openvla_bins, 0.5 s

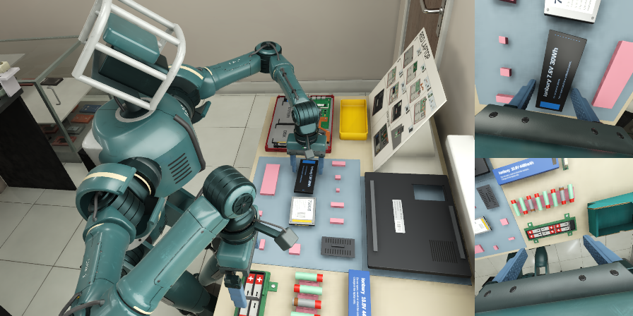R 17 203 700, 14 74 66, -21 67 -71, 110. L 216 33 1200, 14 74 65, -95 -7 29, 69. Base. Camera 866, -15 -74 -66

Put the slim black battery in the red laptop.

128 128 128 128 128 128 255 128 126 126 128 128 128 117 128 128 128
